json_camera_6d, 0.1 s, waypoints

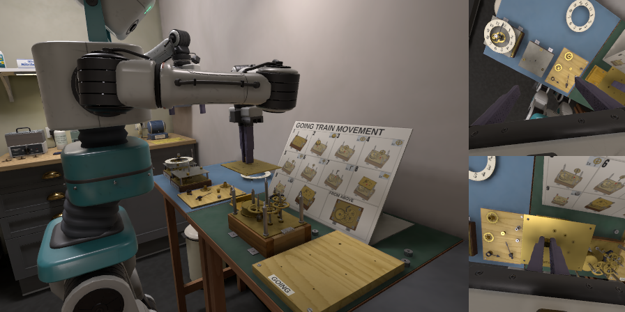R 43 9 877, 7 97 21, 49 16 -86, 13. L -182 -172 1042, 7 97 21, 92 3 -40, 128. Base. Camera 357, -7 -98 -21
{"right": {"position": [0.043, 0.009, 0.877], "rotation": [0.871, -0.163, 0.464, 0.487, 0.155, -0.859], "gripper": 0.013}, "left": {"position": [-0.182, -0.172, 1.042], "rotation": [0.398, -0.223, 0.890, 0.915, 0.026, -0.403], "gripper": 0.128}, "base": [0.000, 0.000, 0.000]}

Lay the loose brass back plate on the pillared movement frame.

{"right": {"position": [0.054, 0.007, 0.806], "rotation": [0.871, -0.162, 0.464, 0.487, 0.153, -0.860], "gripper": 0.000}, "left": {"position": [-0.182, -0.173, 1.042], "rotation": [0.404, -0.223, 0.887, 0.913, 0.029, -0.408], "gripper": 0.128}, "base": [0.000, 0.000, 0.000]}
